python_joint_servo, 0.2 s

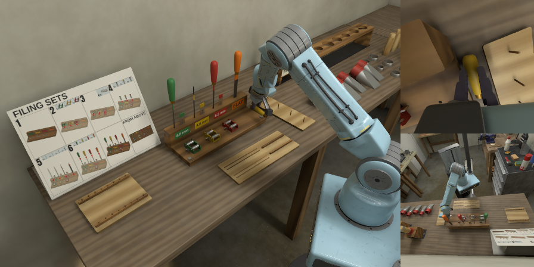R joints 12 48 -37 105 53 26 -61, 503 -367 35, 21 -29 -93, -57 -81 13, 17. Torso joints 477. Camera 260 765 819, 31 -71 -63, -92 -39 -1
arm.servo_j([0.215, 0.845, -0.648, 1.826, 0.923, 0.462, -1.065])
arm.gripper.move(0.017)
torso.move(0.477)

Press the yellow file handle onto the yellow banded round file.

arm.servo_j([0.235, 0.866, -0.627, 1.814, 0.939, 0.455, -1.076])
arm.gripper.move(0.033)
torso.move(0.476)
